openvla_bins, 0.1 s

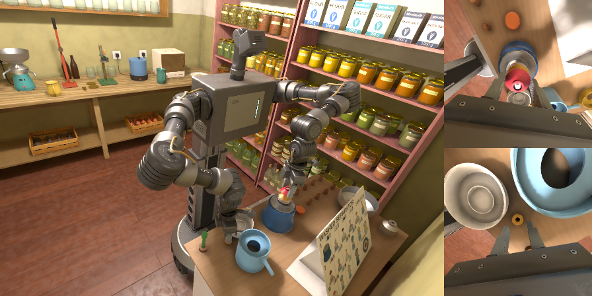R 21 339 896, 0 82 57, 19 56 -81, 35. L 272 174 951, -11 83 55, 7 56 -83, 51. Base. Camera 1685, 11 -83 -55

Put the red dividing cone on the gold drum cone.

128 128 128 128 128 128 81 128 131 130 128 128 128 116 128 128 128
